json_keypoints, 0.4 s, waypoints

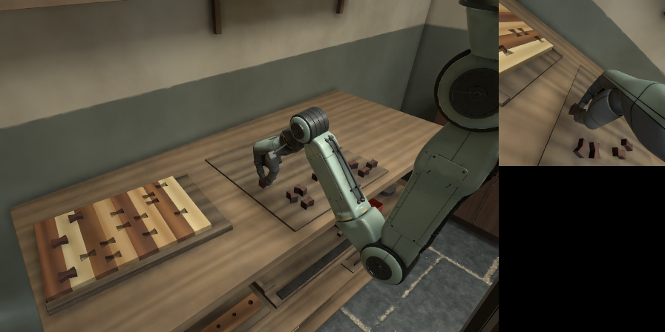R 512 -40 93, 4 -2 -100, 97 -25 5, 1, tips 20 43 149, 22 71 150, 8 54 78, -13 51 69. Base. Camera 38 557 649, 56 -61 -56, -74 -67 0
{"arm": {"points": [507.3, -37.3, 213.3, 502.5, -37.7, 92.9, 522.3, -42.8, 93.9], "thumb": [19.8, 43.0, 148.7], "index": [21.8, 71.4, 149.8], "middle": [8.5, 53.8, 78.2], "ring": [-13.2, 51.0, 69.3]}, "base": [0.0, 0.0, 0.000]}

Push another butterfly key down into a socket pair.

{"arm": {"points": [544.6, 66.6, 213.2, 540.2, 66.9, 92.8, 560.0, 62.3, 93.8], "thumb": [20.1, 47.8, 147.3], "index": [22.0, 66.7, 148.3], "middle": [8.4, 52.6, 79.4], "ring": [-13.2, 51.3, 69.3]}, "base": [0.5, 0.0, 0.000]}
